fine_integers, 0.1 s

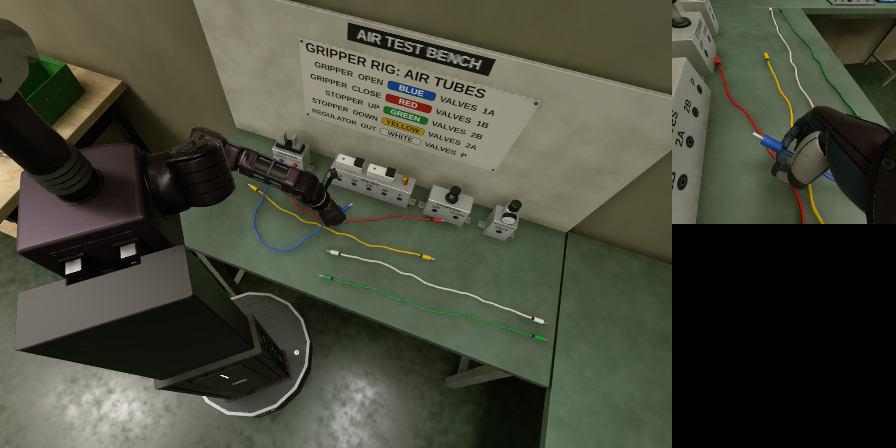R 161 -464 66, 41 -38 -83, -91 -24 -34, 0, tips 14 30 91, 15 47 92, 5 37 54, -9 35 49, -18 34 44. Base. Camera -357 -259 1046, 44 -16 -89, -33 -94 1
16102,-46399,6646,22737,-19166,9064,0,1419,2953,9084,1548,4659,9173,512,3688,5437,-882,3514,4851,-1807,3426,4424,0,0,0

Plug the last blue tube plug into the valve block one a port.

17792,-45084,6256,24525,-18060,8876,0,1480,3529,8799,1607,4250,8966,509,3693,5434,-906,3544,4840,-1766,3423,4425,-5,-1,-1
